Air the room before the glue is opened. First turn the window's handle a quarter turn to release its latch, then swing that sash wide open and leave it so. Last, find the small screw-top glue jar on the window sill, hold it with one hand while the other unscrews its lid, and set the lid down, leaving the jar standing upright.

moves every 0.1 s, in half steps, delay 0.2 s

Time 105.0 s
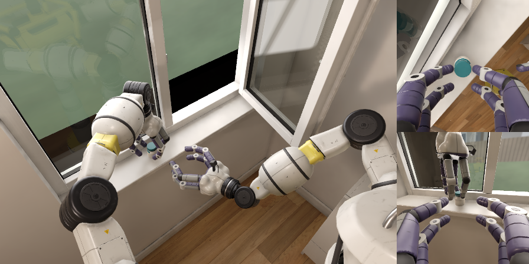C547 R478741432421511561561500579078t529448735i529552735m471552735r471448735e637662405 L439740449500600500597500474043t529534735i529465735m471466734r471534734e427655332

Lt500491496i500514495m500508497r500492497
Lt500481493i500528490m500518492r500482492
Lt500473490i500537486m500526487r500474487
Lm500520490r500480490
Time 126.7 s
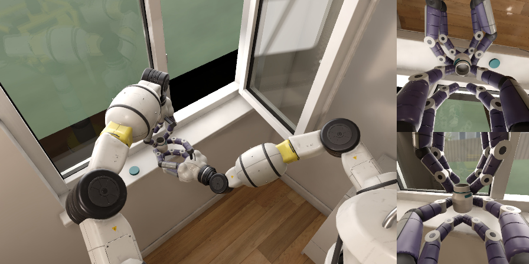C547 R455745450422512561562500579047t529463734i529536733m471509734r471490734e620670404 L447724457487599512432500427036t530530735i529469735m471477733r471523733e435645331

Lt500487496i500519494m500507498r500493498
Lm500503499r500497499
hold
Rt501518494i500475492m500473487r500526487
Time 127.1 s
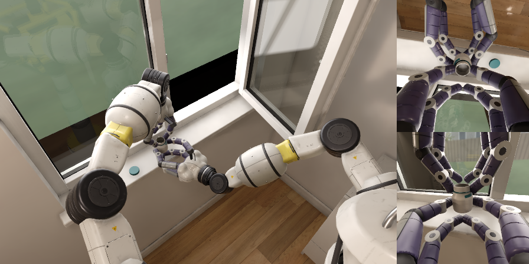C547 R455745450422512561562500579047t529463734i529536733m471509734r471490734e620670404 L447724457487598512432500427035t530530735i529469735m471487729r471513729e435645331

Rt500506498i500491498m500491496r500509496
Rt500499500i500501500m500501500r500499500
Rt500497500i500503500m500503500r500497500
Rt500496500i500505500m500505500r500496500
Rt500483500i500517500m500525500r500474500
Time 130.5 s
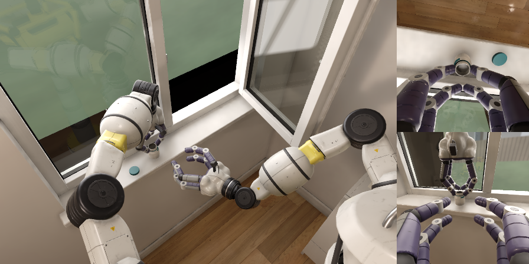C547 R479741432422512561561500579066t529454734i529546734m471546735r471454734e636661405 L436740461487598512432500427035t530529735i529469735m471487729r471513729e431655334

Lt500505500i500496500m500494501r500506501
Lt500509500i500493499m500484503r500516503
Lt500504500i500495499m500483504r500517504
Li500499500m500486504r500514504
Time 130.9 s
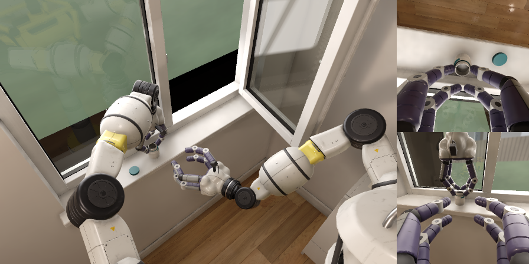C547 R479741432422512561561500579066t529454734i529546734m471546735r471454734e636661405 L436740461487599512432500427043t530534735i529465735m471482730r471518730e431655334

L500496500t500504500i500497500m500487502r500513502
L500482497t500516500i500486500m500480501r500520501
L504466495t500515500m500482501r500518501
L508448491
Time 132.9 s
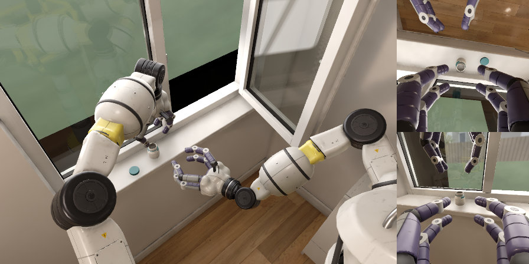C547 R479741432422512561561500579066t529454734i529546734m471546735r471454734e636661405 L445710449487598512432500427080t530553735i529447735m471448735r471552735e432637324

hold
hold
hold
hold
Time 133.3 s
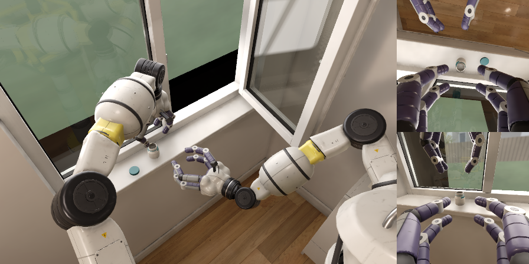C547 R479741432422512561561500579066t529454734i529546734m471546735r471454734e636661405 L445710449487598512432500427080t530553735i529447735m471448735r471552735e432637324

hold
hold
hold
hold
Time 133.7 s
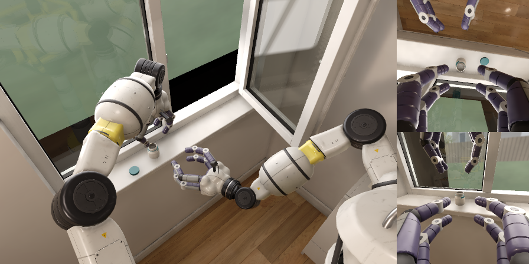C547 R479741432422512561561500579066t529454734i529546734m471546735r471454734e636661405 L445710449487598512432500427080t530553735i529447735m471448735r471552735e432637324

done
